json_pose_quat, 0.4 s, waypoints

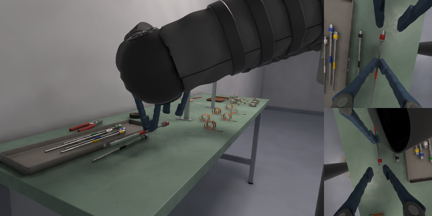R 508 -48 916, 5 27 -96, 99 -11 2, 32. L 532 63 882, -1 -20 -98, -99 11 -2, 4. Camera 189 665 1067, 44 -88 -18, -89 -46 4
{"right": {"position": [0.508, -0.048, 0.916], "rotation": [0.084, -0.736, -0.664, -0.108], "gripper": 0.032}, "left": {"position": [0.532, 0.063, 0.882], "rotation": [0.070, 0.664, -0.741, 0.074], "gripper": 0.004}}

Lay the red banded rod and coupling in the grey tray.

{"right": {"position": [0.506, -0.058, 0.927], "rotation": [0.086, -0.735, -0.664, -0.105]}, "left": {"position": [0.601, 0.058, 0.880], "rotation": [0.012, 0.654, -0.744, 0.135], "gripper": 0.000}}
